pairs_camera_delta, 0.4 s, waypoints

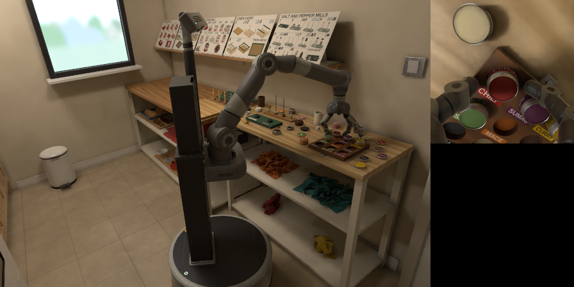R 643 -59 1509, 10 91 41, 94 4 -32, 61, tips 0 -44 175, 30 115 165, 0 40 178, -30 115 165. Base. Camera 675, -8 -90 -42

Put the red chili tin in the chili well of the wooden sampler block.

position x=-1 y=-3 z=-1 rotation rx=-0.1 ry=+0.1 rz=-0.1 grip=+2 thumb thumb_x=+0 thumb_y=+0 thumb_z=+1 index index_x=+0 index_y=+10 index_z=-8 middle middle_x=+0 middle_y=+1 middle_z=+0 ring ring_x=+0 ring_y=+10 ring_z=-8 | base forward=+0 left=+0 turn_left=+0.0
